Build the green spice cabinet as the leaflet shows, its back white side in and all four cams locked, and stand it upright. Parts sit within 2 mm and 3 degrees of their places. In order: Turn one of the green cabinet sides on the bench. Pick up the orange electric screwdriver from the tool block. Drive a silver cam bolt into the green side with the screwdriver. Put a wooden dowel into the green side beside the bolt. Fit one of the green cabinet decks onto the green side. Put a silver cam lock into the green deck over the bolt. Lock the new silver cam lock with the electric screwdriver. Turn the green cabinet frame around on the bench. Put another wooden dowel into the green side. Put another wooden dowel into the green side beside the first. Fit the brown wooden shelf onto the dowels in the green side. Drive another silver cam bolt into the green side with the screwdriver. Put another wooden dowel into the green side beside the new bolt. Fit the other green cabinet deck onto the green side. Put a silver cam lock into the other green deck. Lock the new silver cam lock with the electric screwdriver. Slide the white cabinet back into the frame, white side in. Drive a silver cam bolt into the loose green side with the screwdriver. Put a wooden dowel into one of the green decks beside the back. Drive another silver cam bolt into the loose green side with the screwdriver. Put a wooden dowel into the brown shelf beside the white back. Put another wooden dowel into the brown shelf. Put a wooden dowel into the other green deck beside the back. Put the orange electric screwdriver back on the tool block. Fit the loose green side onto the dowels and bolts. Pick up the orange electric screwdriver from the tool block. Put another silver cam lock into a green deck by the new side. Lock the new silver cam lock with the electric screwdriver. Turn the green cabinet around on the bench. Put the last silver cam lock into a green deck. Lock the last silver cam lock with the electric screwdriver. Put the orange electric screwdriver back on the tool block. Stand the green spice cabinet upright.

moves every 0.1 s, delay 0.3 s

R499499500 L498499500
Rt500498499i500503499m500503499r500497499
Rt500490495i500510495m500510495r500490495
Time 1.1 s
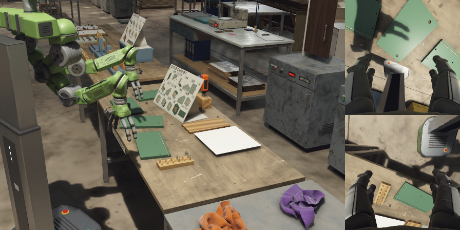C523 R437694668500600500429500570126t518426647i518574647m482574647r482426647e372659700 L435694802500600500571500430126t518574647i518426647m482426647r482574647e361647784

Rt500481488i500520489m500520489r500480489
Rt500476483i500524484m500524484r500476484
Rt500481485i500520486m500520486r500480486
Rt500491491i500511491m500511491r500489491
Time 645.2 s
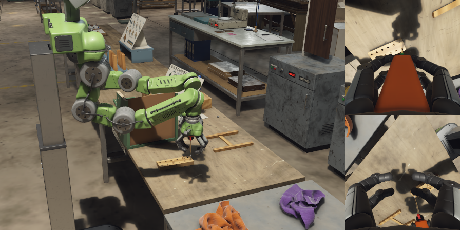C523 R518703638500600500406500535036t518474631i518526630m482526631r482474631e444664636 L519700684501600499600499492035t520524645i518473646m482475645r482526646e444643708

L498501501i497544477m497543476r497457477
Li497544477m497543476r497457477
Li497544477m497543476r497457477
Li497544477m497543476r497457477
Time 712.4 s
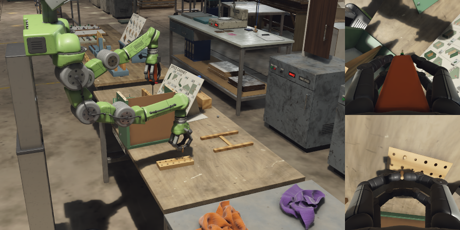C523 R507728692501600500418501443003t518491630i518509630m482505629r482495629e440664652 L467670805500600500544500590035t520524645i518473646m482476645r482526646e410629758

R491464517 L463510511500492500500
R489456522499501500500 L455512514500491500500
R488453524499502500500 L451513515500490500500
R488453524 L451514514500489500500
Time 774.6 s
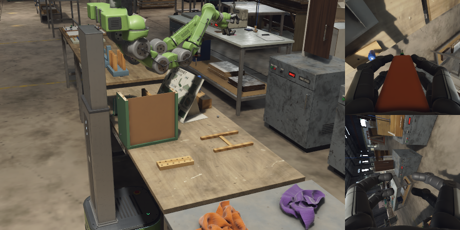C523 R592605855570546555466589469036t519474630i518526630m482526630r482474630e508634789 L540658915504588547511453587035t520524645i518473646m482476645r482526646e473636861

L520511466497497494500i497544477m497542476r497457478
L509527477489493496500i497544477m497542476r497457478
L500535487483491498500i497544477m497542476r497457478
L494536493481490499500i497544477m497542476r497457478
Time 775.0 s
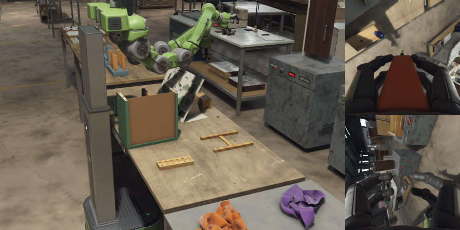C523 R592604855570545555466589469036t519474630i518526630m482526630r482474630e508634789 L555655896513582555507444582035t520524645i518473646m482476645r482526646e478638848

L491533495482490499500i497544477m497542476r497457478
L490528493484490500500i497544477m497542476r497457478
L490525491485489501500i497544477m497542476r497457478
L490523490484489501500i497544477m497542476r497457478
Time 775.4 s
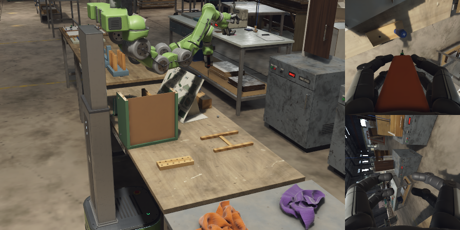C523 R592605855570545555466589469036t519474630i518526630m482526630r482474630e508634789 L556671890509593536493465593035t520524645i518473646m482476645r482526646e480641850

L490521490485489501500i497544477m497542476r497457478
L491518492487491501500i497544477m497542476r497457478
L493512494490494501500i497544477m497542476r497457478
L495506496494496500500i497544477m497542476r497457478
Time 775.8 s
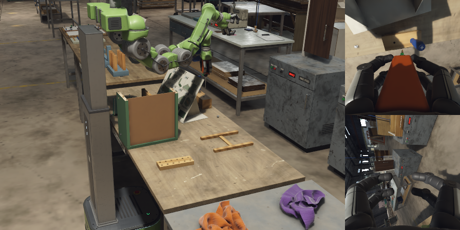C523 R592604855570545555466589469036t519474630i518526630m482526630r482474630e508634789 L552683886504599514477488597035t520524645i518473646m482476645r482526646e479644854

L497501497497498500500i497544478m497542477r497457478
Li497544478m497542477r497457478
Li497544477m497542476r497457478
Li497544477m497542476r497457478
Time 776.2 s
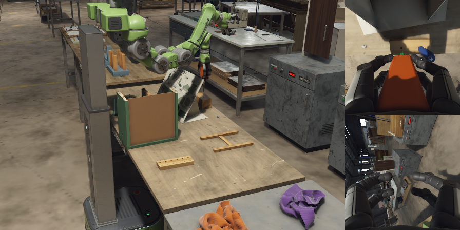C523 R592605856570545555466589469036t519474630i518526630m482526630r482474630e508634789 L550689884502600501468500595035t520524645i518473646m482476645r482526646e478646857

Li497544477m497542476r497457478
Li497544478m497542477r497457478
L498498499i497544478m497542477r497457478
L497498499i497544477m497542476r497457478
Li497544477m497542476r497457478
L498498499i497544477m497542476r497457478
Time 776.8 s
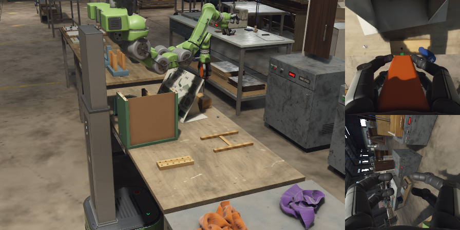C523 R592605855570545555466589469036t519474630i518526630m482526630r482474630e508634789 L550689884502600501469500595035t520524645i518473646m482476645r482526646e478646858

L499498499i497544478m497542477r497457478
Li497544478m497542477r497457478
Li497544477m497542476r497457478
Li497544477m497542476r497457478
Li497544477m497542476r497457478
Li497544478m497542477r497457478
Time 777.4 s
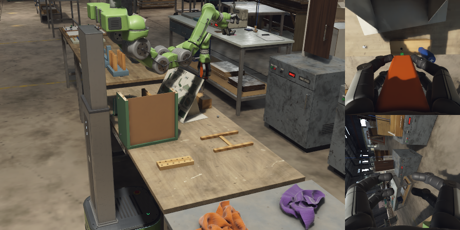C523 R592605855570545555466589469036t519474630i518526630m482526630r482474630e508634789 L550689884502600501469500595035t520524645i518473646m482476645r482526646e478646858

Li497544478m497542477r497457478
Li497544477m497542476r497457478
Li497544477m497542476r497457478
L499501498i497544477m497542476r497457478
L500506497i497544478m497542477r497457478
L500510496i497544478m497542477r497457478
L500511497i497544477m497542476r497457478
L499510498i497544477m497542476r497457478
L499508498i497544477m497542476r497457478
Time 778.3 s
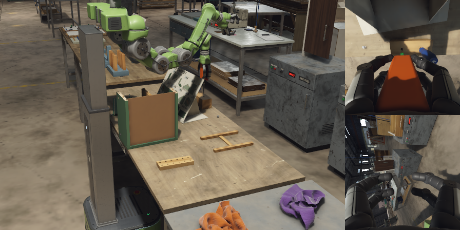C523 R592605855570545555466589469036t519474630i518526630m482526630r482474630e508634789 L550691883502600500469500595035t520524645i518473646m482476645r482526646e478647857

L498506498i497544478m497542477r497457478
L498505499i497544478m497542477r497457478
L498503499i497544477m497542476r497457478
Li497544477m497542476r497457478
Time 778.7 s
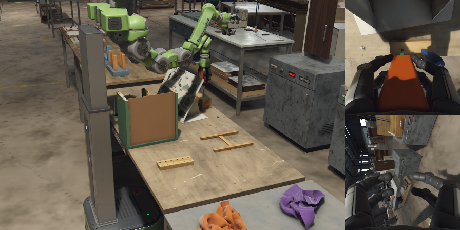C523 R592605855570545555466589469036t519474630i518526630m482526630r482474630e508634789 L550696883501600501469500595035t520524645i518473646m482476645r482526646e478650857

Li497544477m497542476r497457478
Li497544478m497542477r497457478
L499498499i497544478m497542477r497457478
L499501499i497544477m497542476r497457478
L499505499i497544477m497542476r497457478
L498512499501500500500i497544477m497542476r497457478
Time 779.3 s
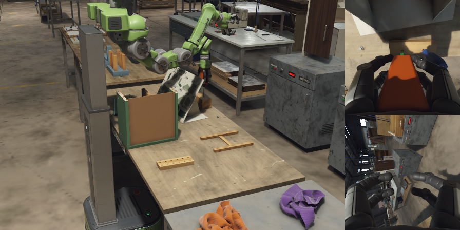C523 R592605855570545555466589469036t519474630i518526630m482526630r482474630e508634789 L550698883502600501469500595035t520524645i518473646m482476645r482526646e477651857

L498518498i497544477m497542476r497457478
L499519498i497544477m497542476r497457478
L499516499i497544478m497542477r497457478
L498511499i497544478m497542477r497457478
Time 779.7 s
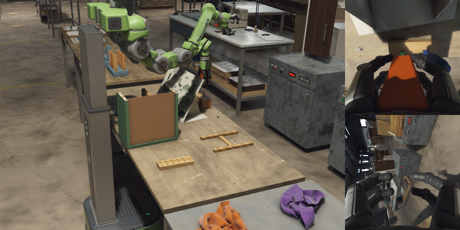C523 R592605855570545555466589469036t519474630i518526630m482526630r482474630e508634789 L550702883502600501469500595035t520524645i518473646m482476645r482526646e477653857

L498507499i497544477m497542476r497457478
L498503499i497544477m497542476r497457478
Li497544477m497542476r497457478
Li497544477m497542476r497457478
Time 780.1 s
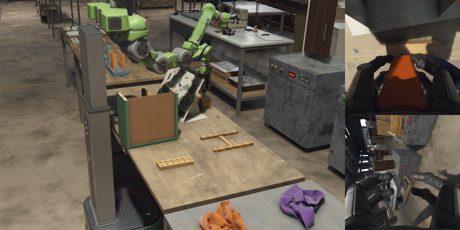C523 R592605855570545555466589469036t519474630i518526630m482526630r482474630e508634789 L550709883501600501469499595035t520524645i518473646m482476645r482526646e476656856

Li497544477m497542476r497457478
L499499499t499472488i497541481m497539480r497461481
Lt500487496i498520494m498519494r498481494
Lt500501500i500500501m500500501r500500501
Li500499500m500499500r500501500
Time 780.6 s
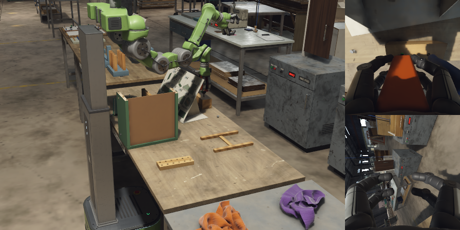C523 R592605855570545555466589469036t519474630i518526630m482526630r482474630e508634789 L550711883502600501469499595035t520524645i518473646m482476645r482526646e476657856

Lt500501500i500499500m500499500r500501500
Lt500501499i500499499m500499499r500501499
Lt500503500i500497500m500497500r500503500
Lt499510501i500491500m500490500r500509500
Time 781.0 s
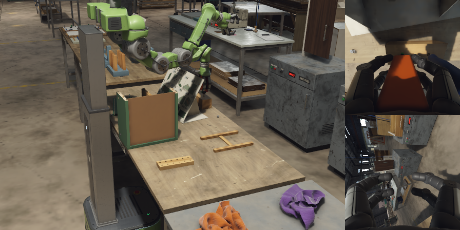C523 R592604855570545555466589469036t519474630i518526630m482526630r482474630e508634789 L550711883502600501468499595040t520527646i518471647m482473646r482528647e476656856

Lt499509501i500490500r500510500
Lt499506501i500491500r500509500
Lt499502500i500494500r500506500
L498496499r500504500
R499499499 L498491499r500502500
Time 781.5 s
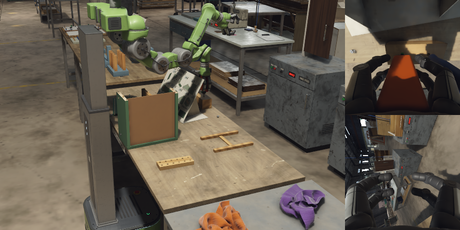C523 R592604855570545555466589469036t519474630i518526630m482526630r482474630e508634789 L550711883502600501468499595055t520535646i518464646m482466646r482535647e476656856

L499482499i500501500r500499500
L499472499i500504500r500497500
L499465499r500496500
L498460499
